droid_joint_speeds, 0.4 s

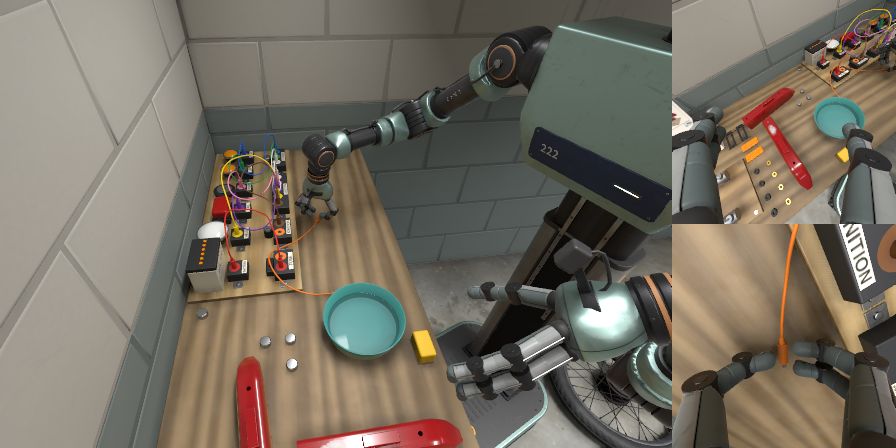R joints -4 46 95 41 -90 54, 405 -492 29, 1 -9 -100, 64 -77 7, 16, tips 0 -17 129, 12 16 130, -12 16 130. L joints 22 4 136 40 -109 60, 498 115 363, 56 -56 -61, -79 -57 -22, 126, tips 0 75 145, 12 -74 147, -12 -74 147. Torso joints 781. Base. Camera 741 214 710, -37 -64 -67, -88 48 2

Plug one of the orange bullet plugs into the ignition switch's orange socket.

[0.00, -0.07, -0.09, -0.06, 0.06, -0.07, 0.87, 0.000, 0.000, 0.000, 0.000, 0.000, 0.000, 0.000, 0.000, 0.000, 0.00, 0.00, 0.00, 0.00, 0.00, 0.00, 0.00, 0.000, 0.000, 0.000, 0.000, 0.000, 0.000, 0.000, 0.000, 0.000, 0.000, 0.000, 0.000, 0.000]
